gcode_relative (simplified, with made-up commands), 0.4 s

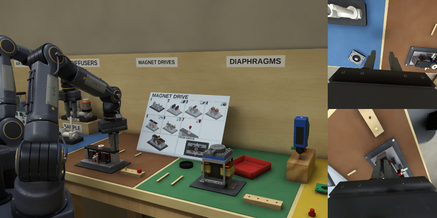R 432 50 88, 0 0 -100, -99 13 0, 7. L 402 400 182, 0 0 -100, 35 -94 0, 35. Base. Camera -183 -1081 499, 60 77 -20, 78 -62 -4

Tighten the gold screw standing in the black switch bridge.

T1 G91 G1 X0.0 Y0.0 Z0.0 A-0.2 B0.0 C-18.3 S15.5
